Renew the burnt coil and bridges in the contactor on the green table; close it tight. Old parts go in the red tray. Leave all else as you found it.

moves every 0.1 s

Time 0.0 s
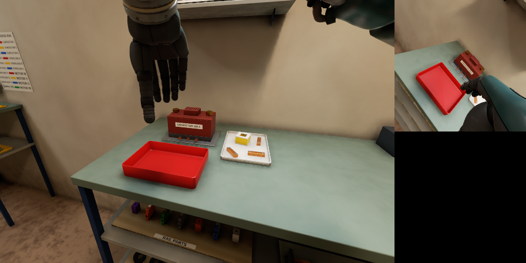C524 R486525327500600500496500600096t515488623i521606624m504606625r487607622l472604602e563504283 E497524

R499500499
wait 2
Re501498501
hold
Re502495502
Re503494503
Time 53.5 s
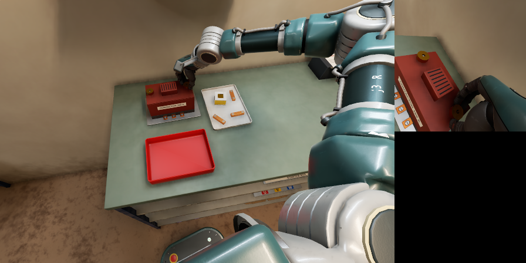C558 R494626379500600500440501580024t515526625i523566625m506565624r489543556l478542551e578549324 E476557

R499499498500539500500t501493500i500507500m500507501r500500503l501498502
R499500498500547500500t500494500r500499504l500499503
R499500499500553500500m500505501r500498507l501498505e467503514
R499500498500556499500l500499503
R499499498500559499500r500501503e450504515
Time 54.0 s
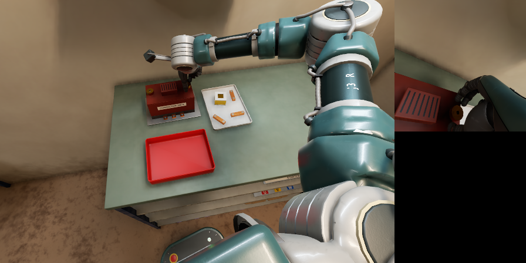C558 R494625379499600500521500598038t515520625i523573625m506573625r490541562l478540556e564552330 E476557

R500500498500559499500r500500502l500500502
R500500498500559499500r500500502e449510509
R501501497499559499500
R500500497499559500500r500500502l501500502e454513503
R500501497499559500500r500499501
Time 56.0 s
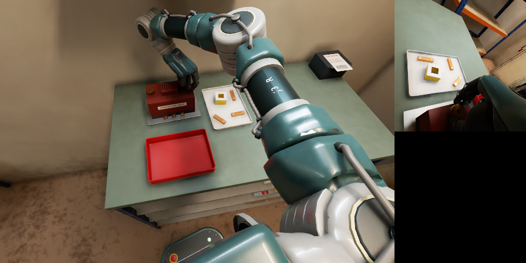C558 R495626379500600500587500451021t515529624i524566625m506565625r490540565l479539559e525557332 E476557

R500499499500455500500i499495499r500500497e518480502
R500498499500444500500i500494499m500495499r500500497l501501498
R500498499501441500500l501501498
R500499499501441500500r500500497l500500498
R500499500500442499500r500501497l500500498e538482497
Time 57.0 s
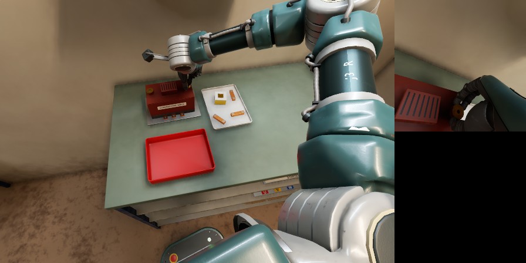C558 R494626379501600500504500600019t516529624i524564625m506563625r490541557l478541552e564543329 E476557

R499498500500448501500
R498498500500456501500e524501490
R498498501501465501500r500501499
R498498501500471501500
R498498501500472501500
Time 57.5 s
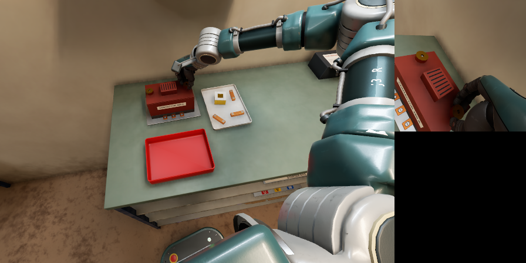C558 R494626379501600500434501575019t516529624i524564625m506563624r490542556l478542551e575544324 E476557

R498497501500479501500
R498497501501490501500
hold
R498498500500500500500
hold
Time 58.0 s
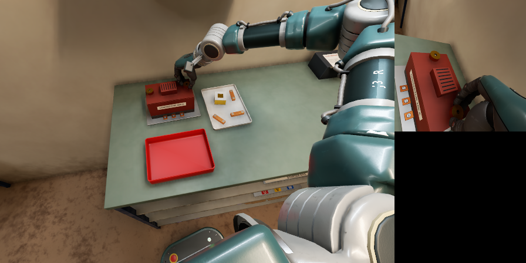C558 R494626379500600501420500560019t516529624i524564625m506563624r490542556l478542551e576545324 E476557

Rt498511497r500501500
Rt499506499i500498500m500499500
Rt501500500i500501500m500500501r500499500
R498498500499507500500t500499500m500501500r500499500e501503500
R499499499499518500500t500499500i500502500m500502500e502508500
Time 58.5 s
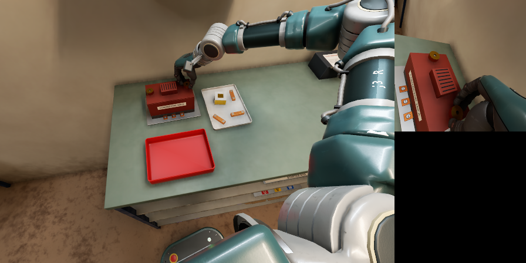C558 R494625379500600501421500561022t517527625i524564625m506563625r490542556l478542551e577545324 E476557

R499500498499526500500t500499499i500503500m500503499e503514500
R499499498500529500500i500504500m500504500
R500500499500534500500t500494499i500507500m500507500r500499504l500499503
R499500499500542500500m500507501
R499500498500550500500t499496500i500504500r500497505l501498506
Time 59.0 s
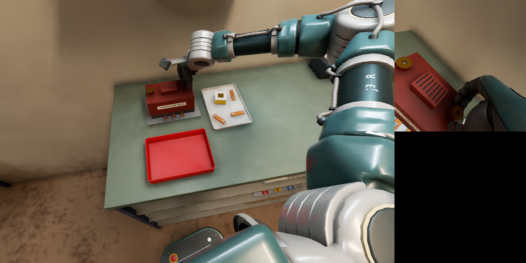C558 R494625379500600500462500592032t516523624i524570625m506569624r490541558l478541552e574549326 E476557

R499499498500555500500r500499505l500499504
R500500498500558499500i500501500m501501500r500500504l500500503
R500501498500559499500r500501503l500500502e449506514
R500500498500559499500r500500503l501499503
R500500498499559499500e451510507
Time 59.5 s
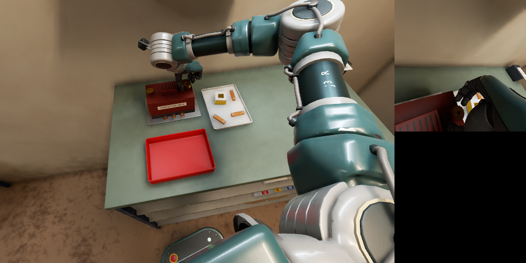C558 R494625379499600501567499574038t515520624i524573625m507573625r490540565l478540558e552553333 E476557

R500501497499559500500
R499500497499559500500
R500501496499559500500
R500500497499559500500e456496497
R500499498499553500500e458487496
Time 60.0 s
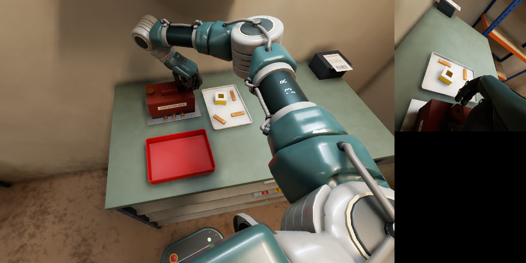C558 R495626378500600500599500486038t515520624i524573625m507573625r490540566l479539560e530559333 E476557

R499494500501533500500
R500498498
hold
hold
hold
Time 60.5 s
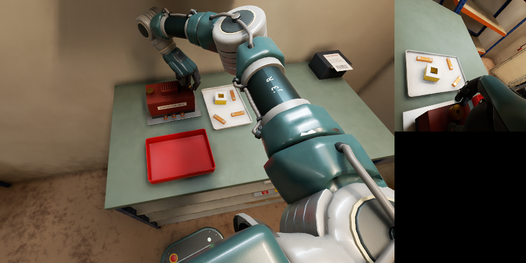C558 R495625379500600500586500449038t515520624i524573625m507573625r490540566l479539560e524557332 E476557

Ri500501500
Rt500506500i500495500m500495500
R500500499t500511500i500489500m500489500
Rt500511500m500489500
Rt500501500i500501500m499500500
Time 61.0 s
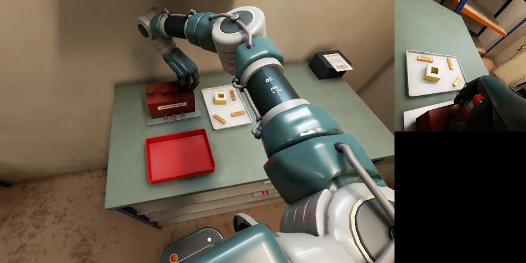C558 R495625379500600500586500449022t515528624i524564625m507565625r490540566l479539560e524557332 E476557

Rt500504499i500500499m499499499r500501499l500500499
R500500498501496500500t501509497i499497499m499496498r500500497l500500497
R500500498501476500500t501514497i499493499m500493498l501500497
R501499498500455499500t501512497r500500497
R500498498500444499500t500512497m500494498r500500497l501501497e525478502
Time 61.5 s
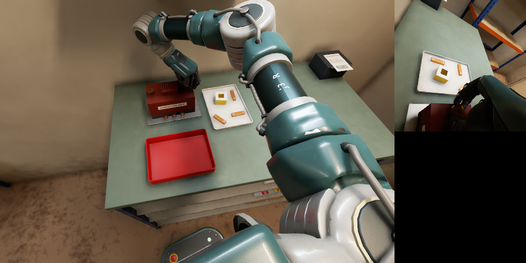C558 R495625379500600501596500470019t516530624i523564625m506564625r491540563l479539557e530553333 E476557

R500498499500442500500i499495498
R500499499500441500500r500500497
R500499499501442500500t499513496m500494498r499500497l500500498e539482497
R500498500501442500500
R500498500500442500500i500495499r500501497l500500498e546488492
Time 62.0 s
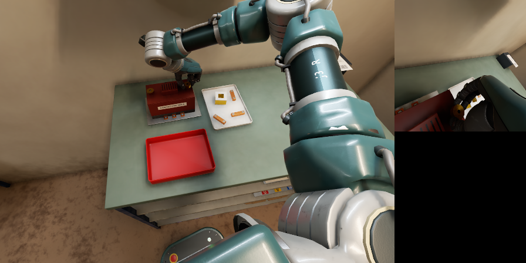C558 R494626379500600500572500570019t516530624i523563624m506564625r490540559l479540554e549543332 E476557

R500499500500441500500e551500490
R500498500501442500500
R500498500501445500500r499501499l500501499
R499498501500448500500
R499498501500456501500
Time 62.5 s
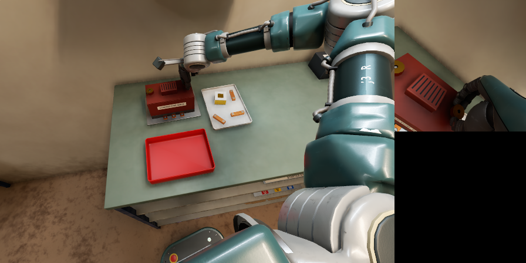C558 R494625379501600500466501594019t515530624i524563625m506564625r490541557l479541551e572544326 E476557

R499498501501465501500r500502499l500501499e513498494
R499498501500471501500
R499498501500473501500
R499498501500479501500
R498496501500490501500e505511499
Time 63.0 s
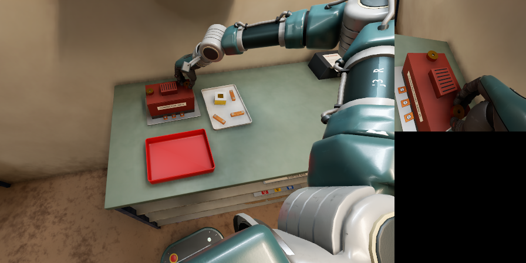C558 R494626379501600500422500563019t515530624i524563625m506564625r490543556l478542551e576544324 E476557

R498495501
R499495501
R498495501
hold
hold
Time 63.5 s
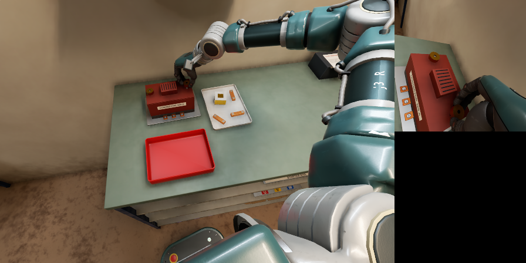C558 R494624379501600500421500561019t515529624i524563625m506564625r490543556l478542551e577545324 E476557

hold
R496486499t501520494i499493498m500491497
R493475496500503500500t501522493i499492498m500490496
R481470488500508500500t502522493m500489496
R469473478500513500500i498491497
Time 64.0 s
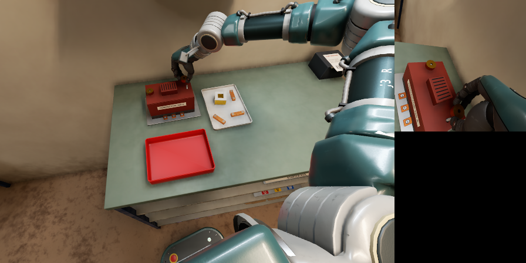C558 R490617377500600501424500564018t515531624i524563625m506564625r490543556l478542551e577542323 E476557

R458481471500517500500
R454491468500519500500m499488495e464487512
R453502467500519500500e455493514
R454509468500519500500e451497513
R456517468499518500500e446505512
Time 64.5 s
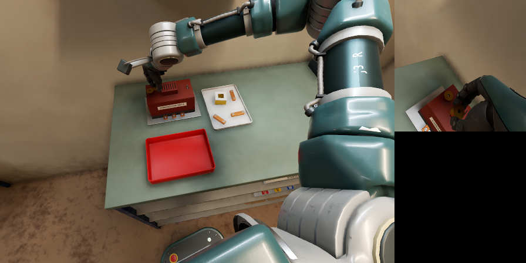C558 R467613362501600501448500585018t515531624i523563625m506564625r490543556l478542551e557536329 E476557

R458522470500517501500e444511510
R461530473500516501500e444517507
R465536476500514500500
R472543479500512500500
R479547484500509500500
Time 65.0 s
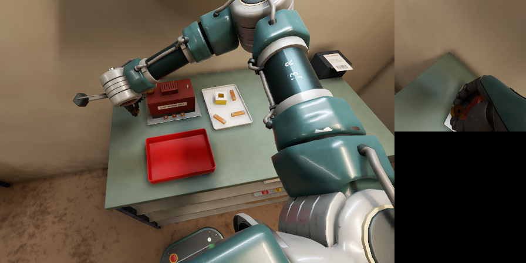C558 R448630349501600501473500596018t515531624i523563625m506564625r490543556l478542551e529546333 E476557

R487548489500506500500e473532498
R492545494
R496535497500501501500
R499525498
R500512498
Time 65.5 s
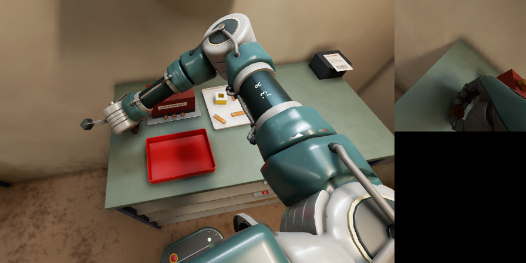C558 R444650346500600500479500598018t515531624i523563625m506564625r490543556l478542551e520560331 E476557

R500504499501500500500
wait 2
Rt501516495i499493498m500491497
Rt500505499i500498500m500497499
Rt500499500i500501500m500501500
R500501498t500499500i500502500e499497500
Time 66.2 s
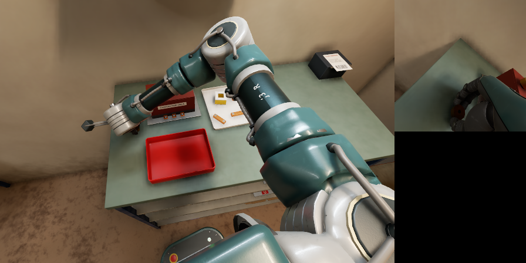C558 R444652347500600501479499598019t515529624i524563625m505564625r490543556l478542551e520561332 E476557

R501492498t500499500i500502500m500502500e499492500
R501478498t500498500i500503500m500502500e504484502
R502462501500503500500t500494500i500506500m500506500r500499501l500499501
R504454504500506500500t500492500i500507500m500507500r500499502
R507448511500511500500t500494500r500498506l500499504e508469500
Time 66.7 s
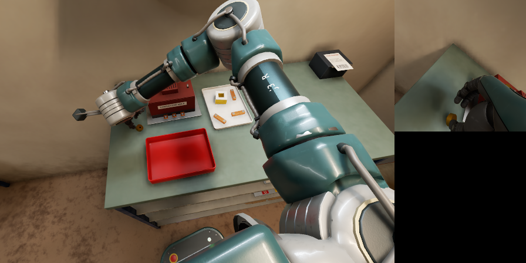C558 R445638347499600501483499599032t515523624i524569625m505570625r490542557l478541551e523552332 E476557

R512452517500517499500i500503500m501503500r500499504l501497505
R516458525500524499500r500497504l501498506
R520467532500530500500i500501500r500499505l501499504
R523478537500534500500l500501503
R524489537500535500500l500500502e493501499
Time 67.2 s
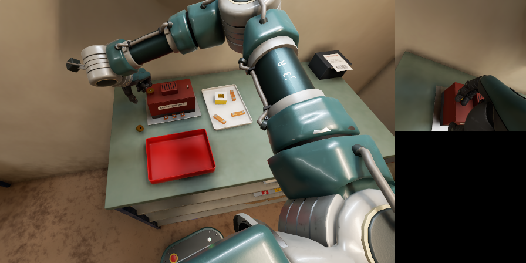C558 R453619360500600501523499597037t515521624i524573625m506573625r490539564l479539558e525543332 E476557

R518501528500527500500
R511507517500517500500r500500501
R505507507500508499500
R501503501501503499500
hold
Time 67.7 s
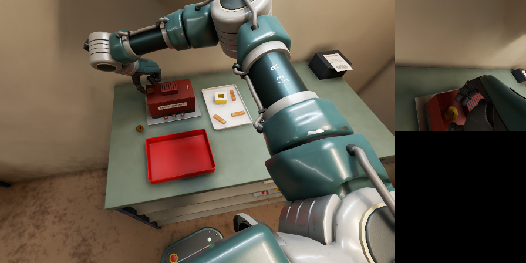C558 R460620371500600500556500583038t515520624i524573625m506573625r490540566l478539559e523546331 E476557

hold
R501503500
R502507501499500501500
R501513500
R500515499500500500500
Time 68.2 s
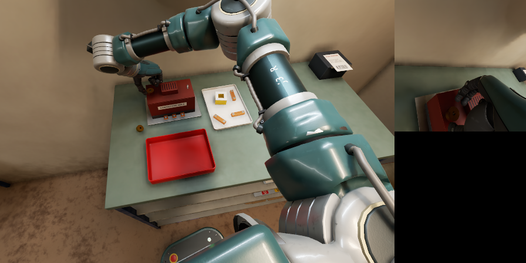C558 R461624372499600500556501583038t515520624i524573625m506573625r490540566l478539559e523548332 E476557

R499511498
hold
hold
Rm499502501
Rt500502500i500499500m499499501
Rt500508501i500493501m499493501
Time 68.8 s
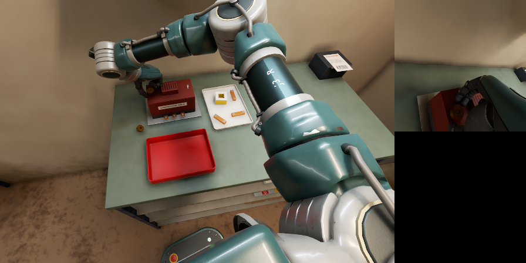C558 R461626372500600500555500583037t515520624i524573625m507571625r490540566l478539559e523549332 E476557

R502500499t500512500i500490500m500489500
R502500499t500511500i500489500m500495500
R501499499t500500499i500494500m500495500
Rt500505499i500499500m500498500
R500499500500496500500t501514496i499496498m500494498r500501498l501501498
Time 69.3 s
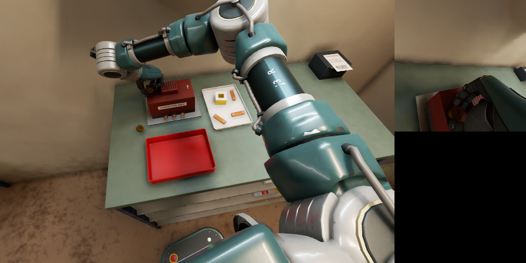C558 R461626372500600500556500583022t515525625i524563626m506562626r490540566l478539559e523550332 E476557

R500499500500476500500t502521495i499495498m500493497r500500497e519492502
R500499500500454500500t502522494i499494498m499493497l501501497
R501498500501443501500t502522493i499493498m499493497r500500497e549490503
R501499500501442501500t501523492i499491497m499492496r500500497l500500498
R500499500501444500500m500492496r500500497l500500498e543497499
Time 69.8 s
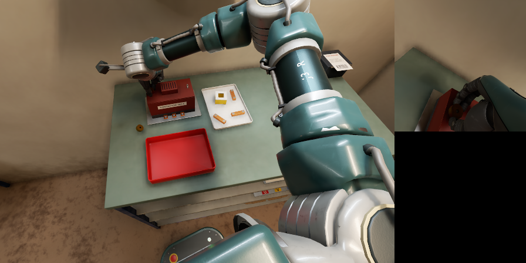C558 R461626372500600499483501599017t517530624i524563625m506560625r490540562l479540556e541545333 E476557

R500498500501446500500t499522492i498489496r500500497l500500498e531495498
R500498499500454501500l500501498e520491497
R500498499500464501500t498520493r500501497l500501498
R500498499501469501500
R500498499501471501500l500501498
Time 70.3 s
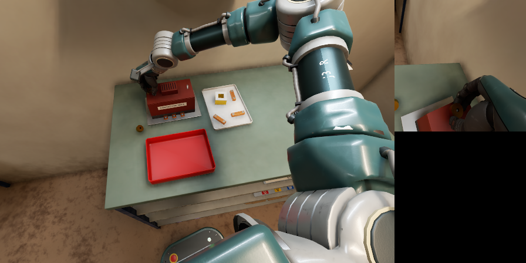C558 R461627372501600499419501559017t517531624i523564625m506561625r490541558l479541553e551544332 E476557

R500498499500471501500t498520493r499501498e512530501
R499498499500469501500e510545502
R500497498500468501500e504548500
R500497498500468501500m500490496r500502499l500500499e495544499
R500497498501462500500e481544499
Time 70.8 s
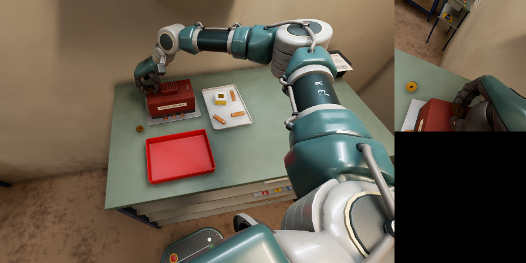C558 R461627372500600500401500513017t516531624i523565625m506562625r490542556l478542551e554563332 E476557

R500497498501454500500e465540498
R500498498500451501500
R501498498499452501500t499518494m499489495
R501498497500456500500
R501498497501471500500
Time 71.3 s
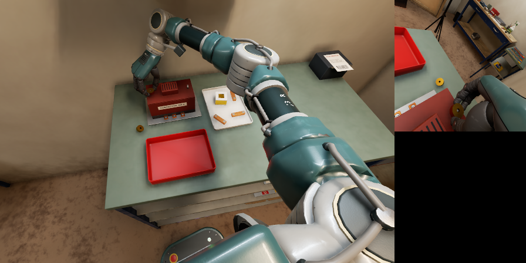C558 R461627372499600500427499431017t514531624i523564625m506562625r490543556l478542551e530572331 E476557

hold
R502498498500498499500
hold
hold
Rt502515495i499490497m500490496
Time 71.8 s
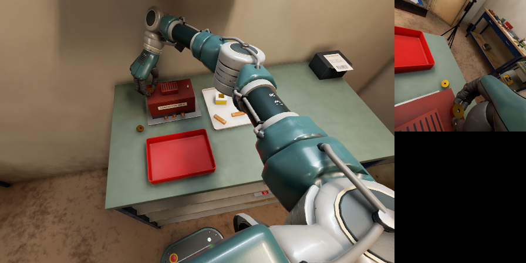C558 R461627372499600499435499424017t513531624i523564625m505562625r490543555l478542551e526572331 E476557

R501498498501503500500t501506499i500496499m500496499
R501498498501519499500t500499500i500501500m500501500
R502498499500537499500t500499500e549506503
R502499499500547500500t500499500i499502500m500502500
R501499499500549500500t500498500i500502500m500501499
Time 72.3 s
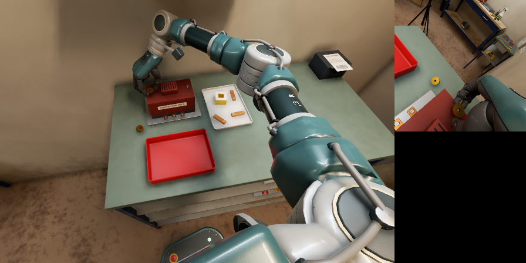C558 R461626372500600500409500459023t513529624i524567625m505567626r490543556l478542551e542573332 E476557

R499499499500548500500t500494500i500504500m500503499r500499501l500500501e541495497
R499500499500544501500t501492500i500508500m500506499r500498504l500499504
R499500498500541501500t502493500i500508499m501507499l501497504
R498499497500539501500i500505500m501504500r500498506l501499504
R498499497500538500500t502497500i500499500r500500504
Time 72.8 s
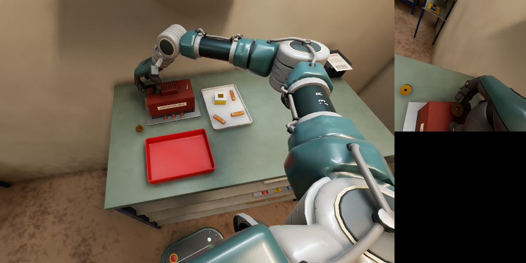C558 R461626372500600500407500535039t514521624i524576625m506574625r490541560l478539555e557569330 E476557

R499499498500538500500t501499500m500499500r500500503l500500502
R499500498500538500500i500497500r500500502l500500502
R499499498500542500500r500500502
R499499498500548500500r500500502l501500502
R499499499500553500500r500500502
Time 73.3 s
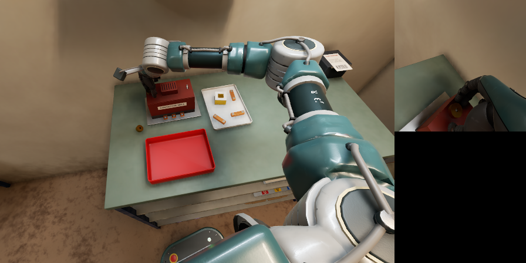C558 R461626372500600500456500590038t515520624i524573625m506574625r490541564l478540558e553569331 E476557

R498500499500556499500
R499500499499558499500l500500501e448508501
R499500498499559499500
R500500497500547499500
R500500496500524499500
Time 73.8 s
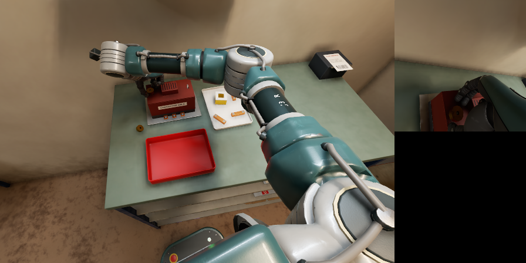C558 R461626372499600500551500586038t515520624i524573625m506574625r490541566l478539559e530574331 E476557

hold
R502500498
hold
R501500498499500499500t500505500i500495500m499495500
R501501498t500511500i500489500m499489500
